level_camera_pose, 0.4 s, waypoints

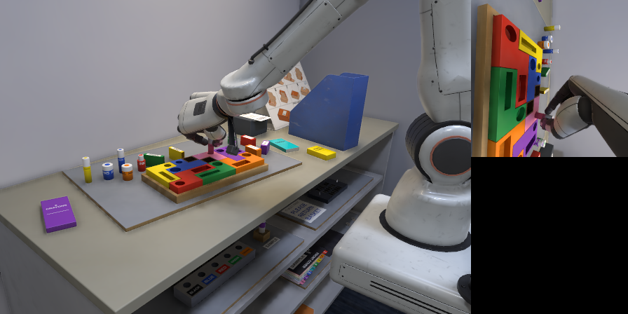R -63 321 939, 18 64 74, -97 0 24, 2, tips 23 49 177, 23 81 178, 9 63 92, -14 60 82, -31 58 74. Base. Camera 1158, 1 36 93, 100 -3 0
R484580485518564574403500524002t500500500i500500500m500500500r500500500l500500500 B500500500

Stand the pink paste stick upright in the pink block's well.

R484580485518564574403500524009t500494500i499506500m500500502r500500501l501500500
